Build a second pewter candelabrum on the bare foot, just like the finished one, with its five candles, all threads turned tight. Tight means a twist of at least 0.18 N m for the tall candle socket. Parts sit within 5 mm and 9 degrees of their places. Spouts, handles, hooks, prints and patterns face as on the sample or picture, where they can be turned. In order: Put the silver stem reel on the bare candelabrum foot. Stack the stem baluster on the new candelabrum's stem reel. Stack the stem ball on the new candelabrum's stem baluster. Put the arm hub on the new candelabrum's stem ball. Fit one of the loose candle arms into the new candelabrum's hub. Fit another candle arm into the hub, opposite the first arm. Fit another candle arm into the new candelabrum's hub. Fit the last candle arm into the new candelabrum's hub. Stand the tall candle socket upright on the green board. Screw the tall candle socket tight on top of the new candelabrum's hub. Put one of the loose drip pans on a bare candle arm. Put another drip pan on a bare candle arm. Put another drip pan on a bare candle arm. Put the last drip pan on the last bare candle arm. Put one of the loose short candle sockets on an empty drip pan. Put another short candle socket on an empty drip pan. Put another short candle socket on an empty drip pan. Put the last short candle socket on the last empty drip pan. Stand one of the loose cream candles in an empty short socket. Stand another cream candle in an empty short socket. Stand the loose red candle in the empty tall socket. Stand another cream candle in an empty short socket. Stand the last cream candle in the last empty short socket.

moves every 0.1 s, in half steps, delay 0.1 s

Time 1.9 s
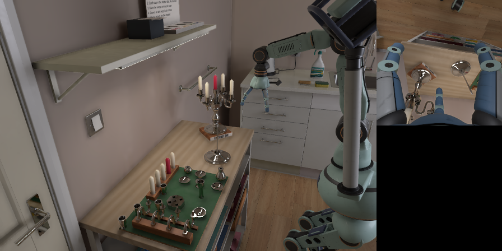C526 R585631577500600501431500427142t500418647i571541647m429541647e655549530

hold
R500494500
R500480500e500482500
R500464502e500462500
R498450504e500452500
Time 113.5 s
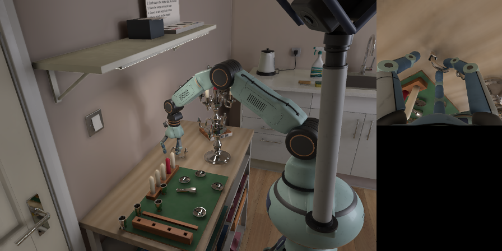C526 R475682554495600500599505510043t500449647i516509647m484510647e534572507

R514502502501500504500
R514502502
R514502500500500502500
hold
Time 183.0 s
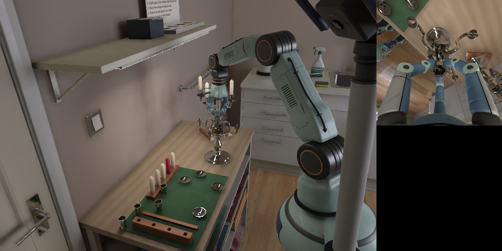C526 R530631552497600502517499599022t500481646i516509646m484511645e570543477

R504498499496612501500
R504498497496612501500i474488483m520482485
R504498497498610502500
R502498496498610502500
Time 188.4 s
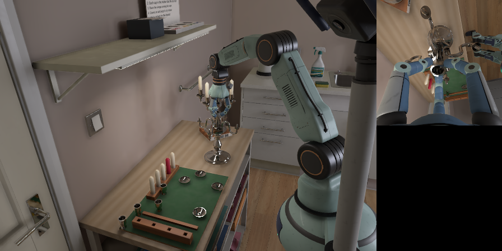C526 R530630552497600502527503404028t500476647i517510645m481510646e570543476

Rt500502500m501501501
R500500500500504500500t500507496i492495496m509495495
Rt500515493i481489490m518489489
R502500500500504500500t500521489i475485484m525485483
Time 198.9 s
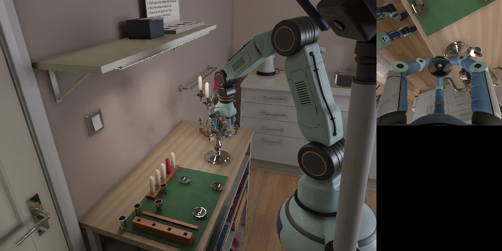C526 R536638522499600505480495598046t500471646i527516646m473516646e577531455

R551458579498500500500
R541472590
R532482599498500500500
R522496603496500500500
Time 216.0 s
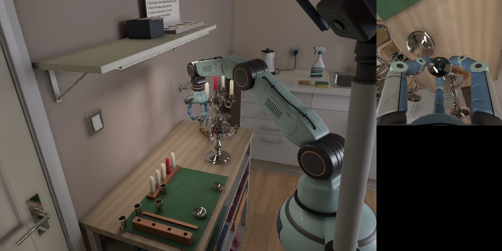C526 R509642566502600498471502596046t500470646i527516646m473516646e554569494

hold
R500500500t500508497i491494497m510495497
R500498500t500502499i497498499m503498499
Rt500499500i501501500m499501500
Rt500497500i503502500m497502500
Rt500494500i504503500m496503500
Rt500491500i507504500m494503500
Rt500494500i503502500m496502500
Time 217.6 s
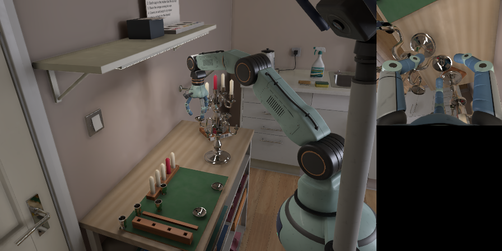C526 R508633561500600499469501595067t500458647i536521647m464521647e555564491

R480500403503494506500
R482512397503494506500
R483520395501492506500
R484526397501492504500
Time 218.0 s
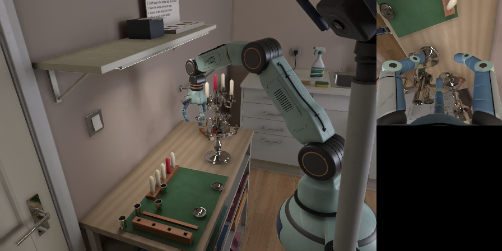C526 R503634540496600503465496594068t500458647i536521647m464521647e558548475

R486532398501494504500
R487534396502494502500
R488536398500494502500
R490540400500494502500
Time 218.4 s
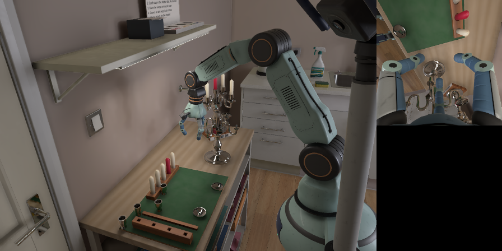C526 R500641518493600504460493592068t500458647i536521647m464521647e561540463

R494542403500494502500
R494544403500494500500
R496546403498494498500
R496548403498494498500
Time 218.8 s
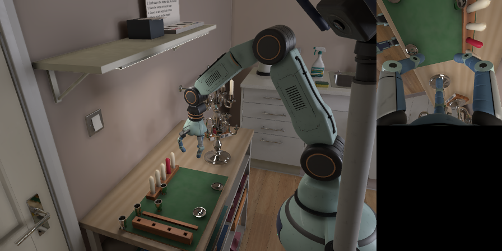C526 R499650496492600504456493590068t500458647i536521647m464521647e561537454

R498550405498494500500
R501552407498494498500
R503554408499494496500
R503558410497494496500
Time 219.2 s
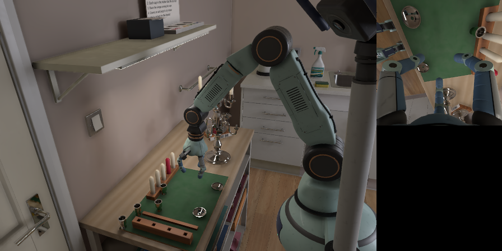C526 R499661476494600504452494588068t500458647i536521647m464521647e558536448

R505562412497494496500
R508560418497496496500
R509556431497496496500
R509552445497496496500
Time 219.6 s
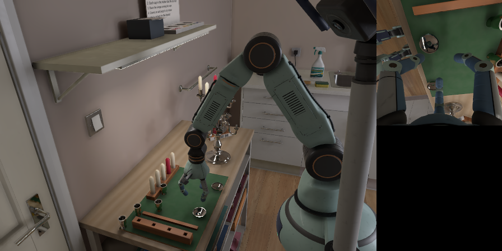C526 R500674457498600502449497586068t500458647i536521647m464521647e551540444

R505544462
R505534476498498498500
R503518488
R500504496498500500500
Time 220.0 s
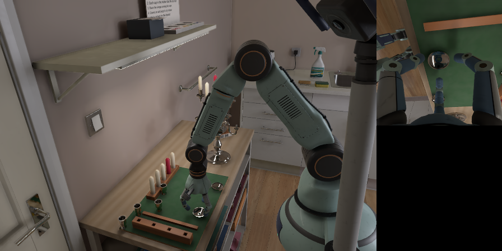C526 R502683450500600501447499585068t500458647i536521647m464521647e544544442

hold
hold
R500512502t500505500i495497500m504497500
R498522502
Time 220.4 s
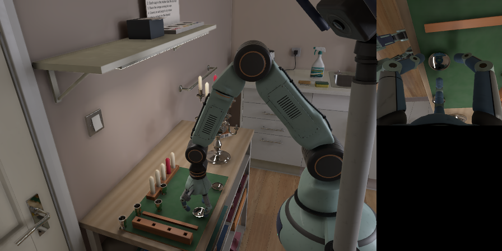C526 R501684449500600500447500585068t500459647i536521647m464521647e543545442

R498526502t500505500m504497500
R498522500t500505500i495497500m504497500
R500514500t500505500i495497500m505498500
Rt500505500i495497500m505498500
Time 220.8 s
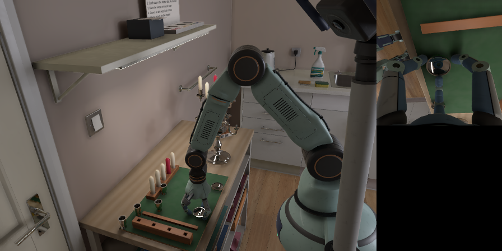C526 R501689450500600500447500585055t500465647i530517647m469518647e539548443

Rt500502500i495497500m505498500
Ri498499500m501499500
Rt500505499i493496498m506496498
Rt500509497i488493495m511493496
Rt500512496i485491493m515491494
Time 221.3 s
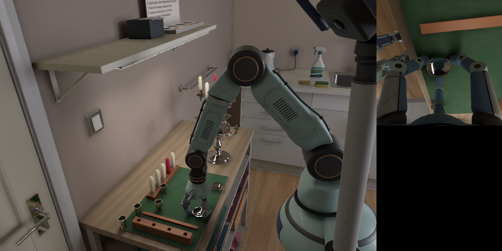C526 R501689450500600500447500585049t500468647i527516647m472516647e539548443

Ri486492494
hold
hold
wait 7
R500486500
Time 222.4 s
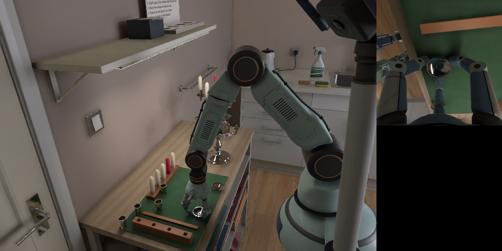C526 R501689450500600500447500585047t500469646i526515646m472516646e539548443

R501470504
R510462515
R521460529502500500500
R528450548i488492496
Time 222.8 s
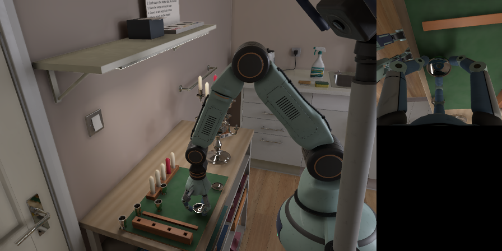C526 R502684451500600500447500585047t500469646i526515646m472516646e543545443

R537442563502500502500
R544440572
R545440574504500500500
R547440576
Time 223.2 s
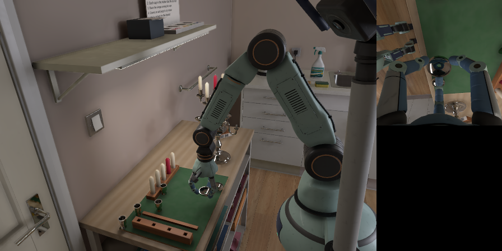C526 R510672464498600501447498585047t500469646i526515646m472516646e556537446

R547440576
R547440580502500500500
R547444580
R547446580502500500500
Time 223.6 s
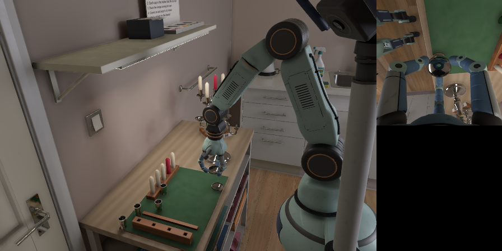C526 R520659481497600503447497585047t500469646i527515646m472516646e569531447

R546446582
R546446584
R548448585
R548450585
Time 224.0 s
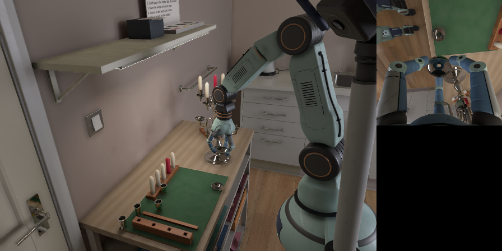C526 R530647499497600503447496585047t500469646i527515646m472516646e577529447

R548454586
R550458589
R549462591500500500500
R547470590
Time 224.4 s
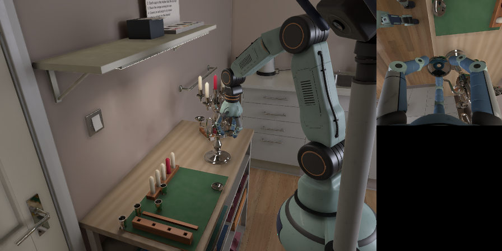C526 R541636517497600503447496585047t500469646i527515646m472516646e580529451

R547478590
R540492582500500498500
R532504568498500498500
R522510553
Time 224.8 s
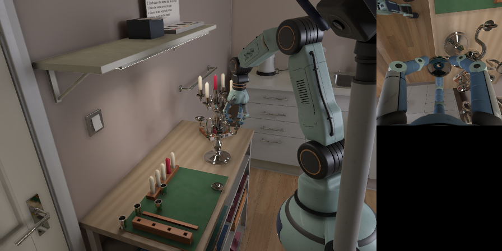C526 R551632536497600502447497585047t500469646i527515646m472516646e581532461

R514512536
R508508517
hold
R500500500
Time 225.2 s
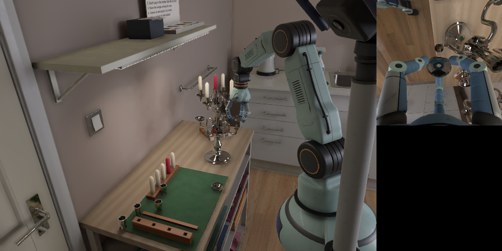C526 R554634545497600501447498585047t500469646i527515646m472516646e580535468

hold
hold
R497500496
R495500491
R495500489
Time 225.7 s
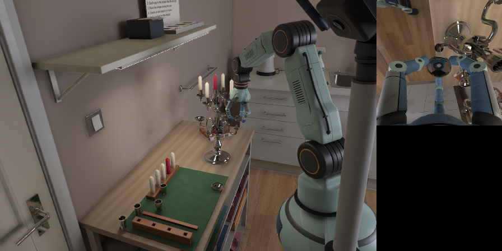C526 R554634544498600502447497585047t500469646i527515646m472516646e580535468

R495500489
R493502491
R493502491
R495500491
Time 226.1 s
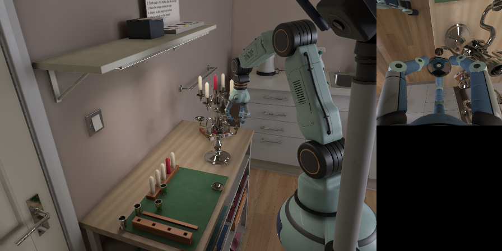C526 R553634542498600502447497585047t500469646i527515646m472516646e580535467

R495500491
R495502489
R495504489
R495504491
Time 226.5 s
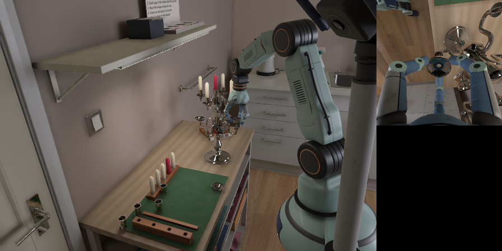C526 R552635540498600502447497585047t500469646i527515646m472516646e580534465

R495506493t500511496m513491495
R497508496
R499510496
R498510498
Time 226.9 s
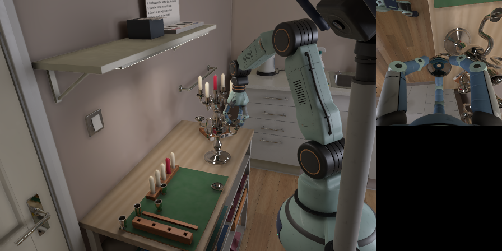C526 R551636539498600502447497585047t500469646i526515646m472516646e579534465

R500510500
R500510502
R500510500
R500510500
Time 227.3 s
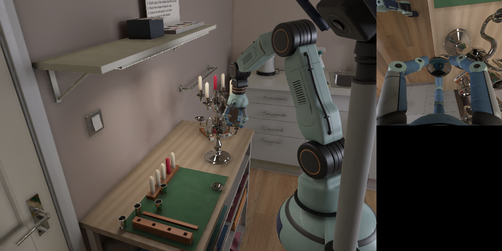C526 R551638539498600502447497585047t500469646i526515646m472515646e579534466

R500510500
R500510500
R500510500
R500512500
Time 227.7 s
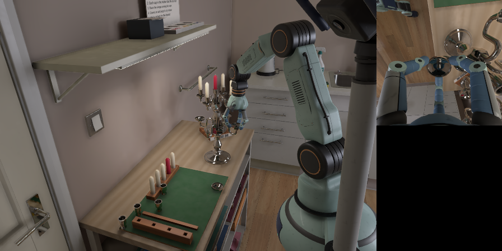C526 R551640539498600502447497585047t500469646i526515646m472515646e579535467

R500510500
R500506500
R500500500
hold
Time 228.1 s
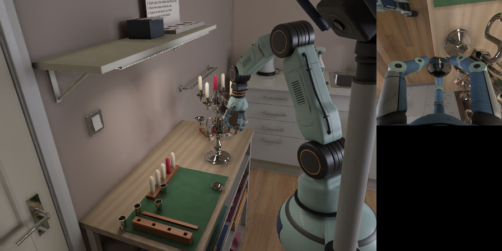C526 R551642539497600502447497585047t500469646i526515646m472515646e578535467

R500500500
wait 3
Rt500507498i493495497m509496497
R500498500t500501500i499499500m502499500
Rt500498500i501501500m498501500
Rt500496500i503502500m497501500
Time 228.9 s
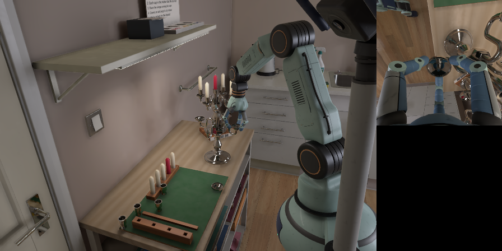C526 R551642539497600502447497585049t500468646i527515647m472516646e578535467

Rt500494500i507504500m495503500
Rt500494500m495503500
Rt500497500i504503500m497502500
R500496500t500496500i504503500m496503500
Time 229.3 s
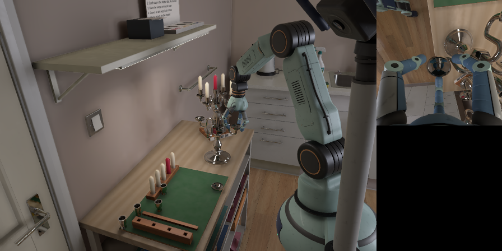C526 R551642539497600502447497585061t500461646i533519647m467519646e578535467

R500482500i503502500
R498466498
R493454489502496500500
R487450474502492500500
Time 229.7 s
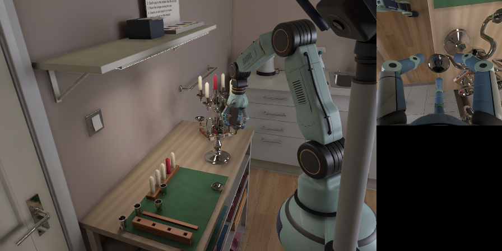C526 R550637538497600502447497585068t500458646i536521647m464521646e579534465

R478466453502492498500
R468490436504490499500
R459518422502488498500
R456540414502486498500
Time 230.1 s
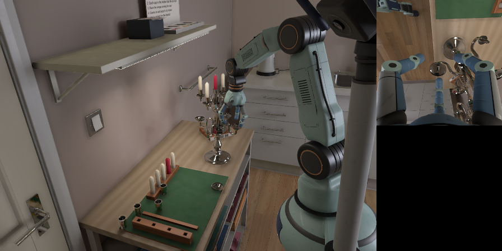C526 R545631527498600505441495580068t500458646i536521647m464521646e580530456

R458556416500486498500
R461564421500488500500
R465574427500488500500
R466580433498488500500
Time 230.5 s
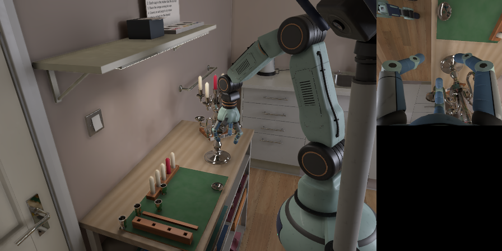C526 R536644509499600506433495574068t500458646i536521647m464521646e579529450

R467586440496488500500
R470590446496488500500
R474592452496488500500
R475590457496490500500
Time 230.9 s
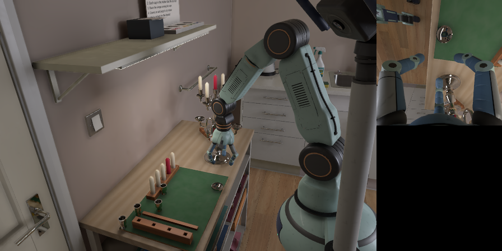C526 R529663496500600504427497568068t500458646i536521647m464521646e570533454

R476582465496490500500
R479572473496492500500
R486554482496494501500
R489538489498496502500
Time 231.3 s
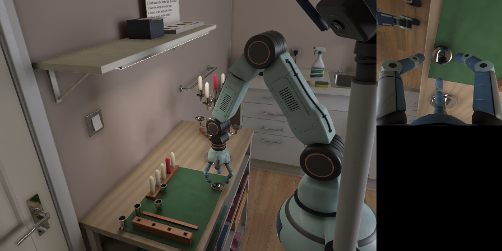C526 R524681489501600501422500563068t500458646i536521647m464521646e557541460

R495520495
hold
hold
hold
R496508500t500505500i496497500m504498500
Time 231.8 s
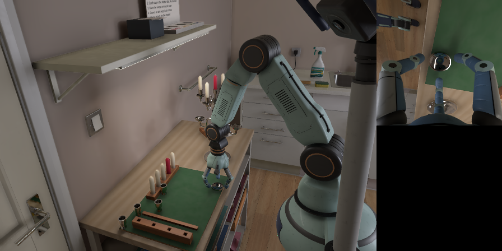C526 R523684488500600500422500562068t500458646i536521647m464521646e553544462

R494518497
R496522500i495497500m504498500
R498520500t500505500i495497500m504498500
Rt500505500i495497500m504498500
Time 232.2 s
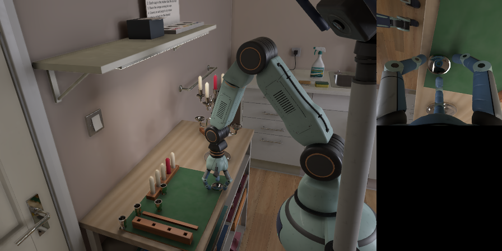C526 R522687488500600500421500562060t500463646i533519647m467519646e551546464

Ri495497500m504497500
R502500500t500505500i495497500m504497500
Rt500505500i495498500m504497500
Rt500502500i497498499m502499500
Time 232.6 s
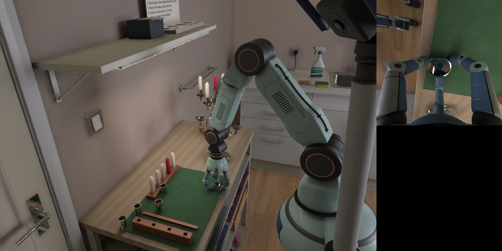C526 R522689488500600500422500562050t500467647i528516647m471517647e550547464

Rt500505498i492495497m508496497
Rt500509496i487492494m513492495
Rt500511496i486492494m514492494
Rm513492495
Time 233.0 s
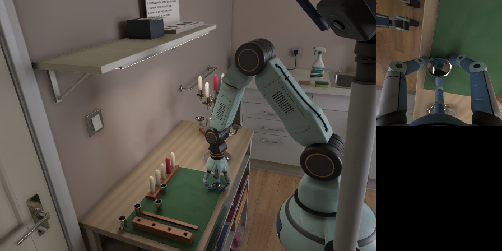C526 R523689488500600500422500562047t500469646i526515647m472516646e550547464

hold
hold
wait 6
R500482500
R500462502502500502500
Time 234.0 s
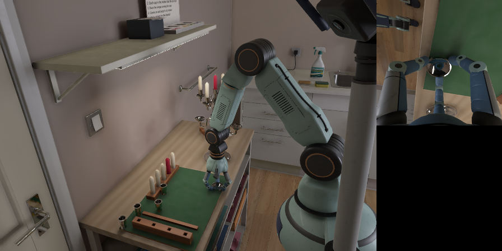C526 R523688488500600500422500562046t500469646i526514646m472516646e550547464

R499442510505498505500
R500428520507496505500
R500414532507496505500
R501408542507496505500
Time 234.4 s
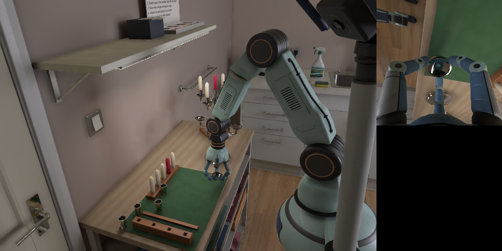C526 R522675491497600504420495560046t500469646i526514646m472516646e558540459

R502406551507496505500
R502408553506498503500
R501408557504498500500
R500412563502496498500
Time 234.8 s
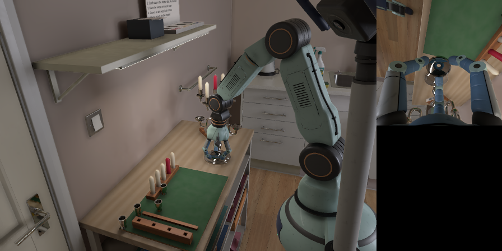C526 R523654502493599509419489558046t500469646i526514646m472516646e570532453

R499418570500496498500
R497424576499498496500
R492438582497498494500
R487454587495498493500
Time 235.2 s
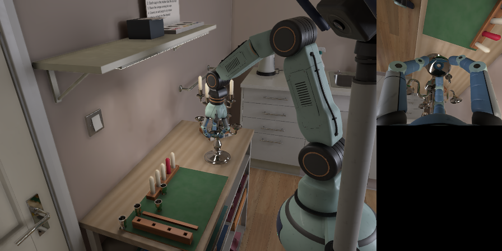C526 R522636517495600508418491556046t500469646i526514646m472516646e574531453

R482476582495498493500
R479496572495498493500
R481508552497498494500
R486512535499498496500
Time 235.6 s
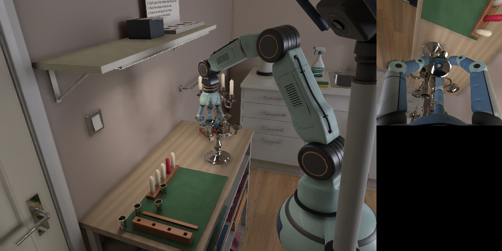C526 R519632534500600503417499555046t500469646i526514646m472516646e568538465

R492508517
R498504504500500500500
hold
hold
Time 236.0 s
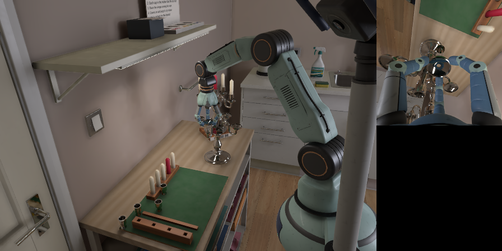C526 R517634537502600502416500555046t500469646i526514646m472516646e564542470

hold
R499500496
R499500492
R497500490
R497500488
